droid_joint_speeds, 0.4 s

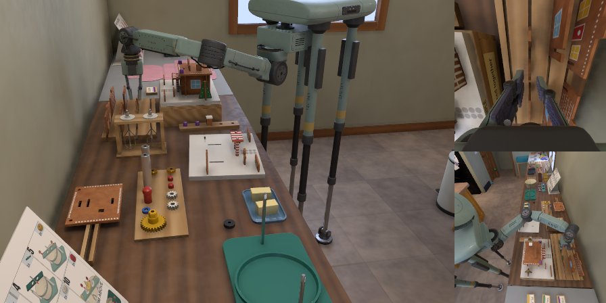R joints -10 111 91 76 70 94 52, 736 -293 119, 1 1 -100, 87 -49 0, 24. Torso joints 602. Base. Camera 1472 1233 678, -56 -69 -45, -78 63 1

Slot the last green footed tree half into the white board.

[-0.02, -0.07, 0.04, 0.06, 0.04, -0.08, -0.05, 0.80, 0.000, 0.000, 0.000, 0.000]
